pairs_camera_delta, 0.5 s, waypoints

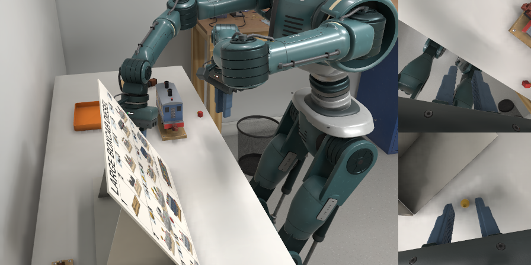R -172 49 1124, -7 96 27, -96 -14 23, 33. L 66 -61 1186, 0 87 49, -55 -41 72, 24. Base. Camera 1485, 0 -87 -49

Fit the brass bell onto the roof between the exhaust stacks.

R: position x=+0 y=+18 z=+10 rotation rx=-0.5 ry=+0.0 rz=-0.1 | L: position x=+0 y=+0 z=+0 | base forward=+0 left=+0 turn_left=+0.0
